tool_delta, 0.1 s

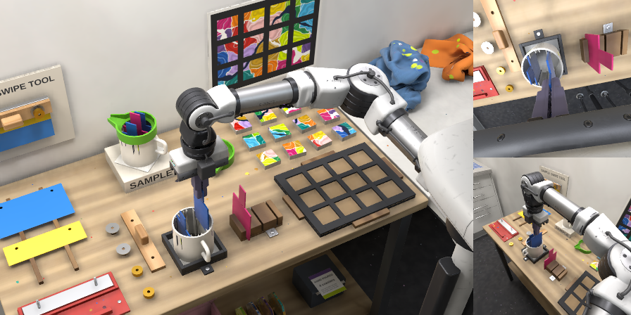R -71 1059 1024, 0 100 1, 88 0 47, 2. Camera 2061, 0 68 73, 100 -1 0

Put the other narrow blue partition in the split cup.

R500500529500500500501
